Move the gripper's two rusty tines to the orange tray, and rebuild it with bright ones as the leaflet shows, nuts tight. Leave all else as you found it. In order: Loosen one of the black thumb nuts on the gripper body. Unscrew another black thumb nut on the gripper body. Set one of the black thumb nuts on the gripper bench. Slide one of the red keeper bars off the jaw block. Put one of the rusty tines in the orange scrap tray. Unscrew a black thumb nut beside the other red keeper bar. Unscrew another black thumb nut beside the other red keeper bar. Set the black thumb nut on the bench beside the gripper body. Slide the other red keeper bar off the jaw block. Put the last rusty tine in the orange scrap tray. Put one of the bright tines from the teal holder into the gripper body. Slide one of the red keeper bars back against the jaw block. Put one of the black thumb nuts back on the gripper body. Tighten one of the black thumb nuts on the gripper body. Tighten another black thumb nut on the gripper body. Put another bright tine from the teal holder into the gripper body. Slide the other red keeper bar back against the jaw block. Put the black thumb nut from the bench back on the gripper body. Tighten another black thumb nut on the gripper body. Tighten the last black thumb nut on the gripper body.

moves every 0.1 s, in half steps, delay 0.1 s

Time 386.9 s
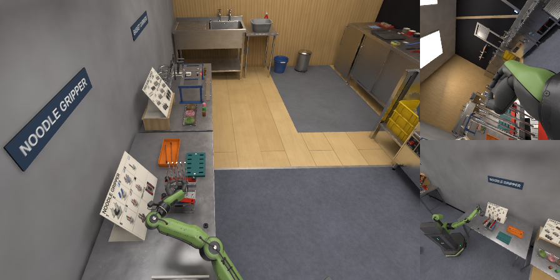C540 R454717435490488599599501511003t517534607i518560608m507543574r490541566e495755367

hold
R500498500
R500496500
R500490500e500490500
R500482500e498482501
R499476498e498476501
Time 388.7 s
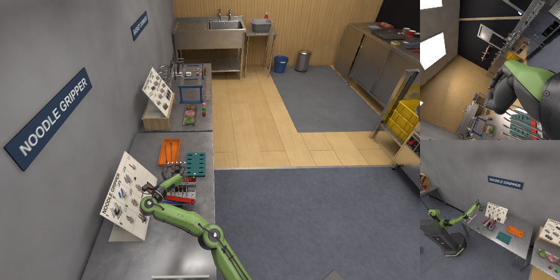C540 R454686436489488599599501511003t517534607i518560608m507543574r490541566e495725367

R497448499e500452500
R499450498e500452500
R499452498e500454500
R498452501e500454500
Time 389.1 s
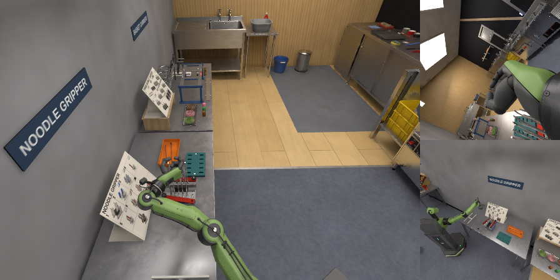C540 R454675435489488599599501511003t517534607i518560608m507543574r490541566e495715367

R498450501e500452500
R500448500e500452500
R499448498e500452500
R499450498e500454500
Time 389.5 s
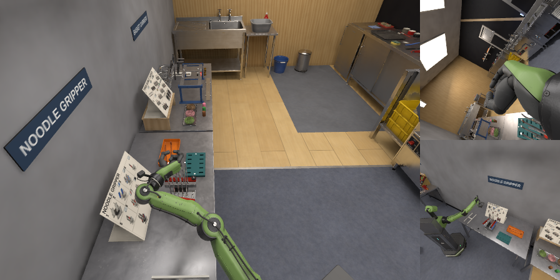C540 R454665435489488599599501511003t517534607i518560608m507543574r490541566e496705367

R497452499e500454500
R498450501e500454500
R498450501e500452500
R500448500e500452500
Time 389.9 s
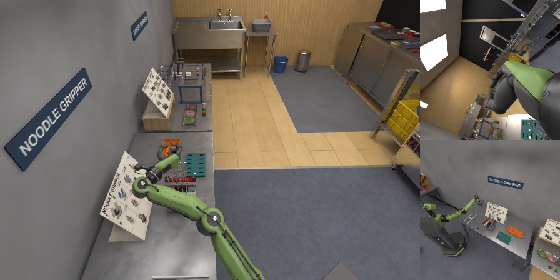C540 R454655436489488599599501511003t517534607i518560608m507543574r490541566e495695367

R499450498e500452500
R499450498e500454500
R497452499e500454500
R498450501e500452500
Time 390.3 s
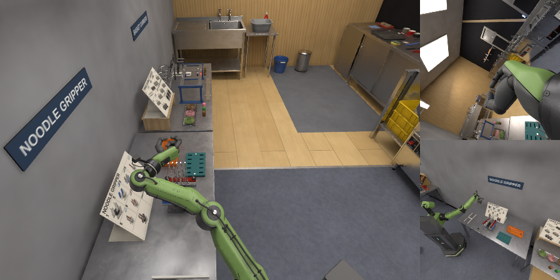C540 R454647435489488599599501511003t517534607i518560608m507543574r490541566e496685367

R498450501e499452498
R500448500e500452500
R499450498e500452500
R499450498e500452500
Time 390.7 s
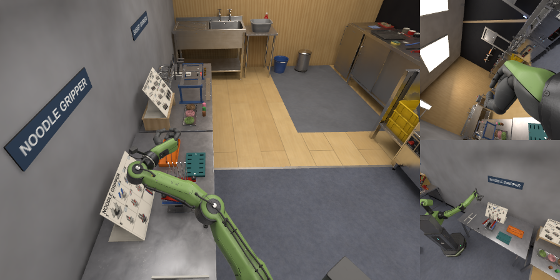C540 R454636435489488599599501511003t517534607i518560608m507543574r490541566e496675367

R498450501e500454500
R498450501e500452500
R498452501e500454500
R499454498e500454500
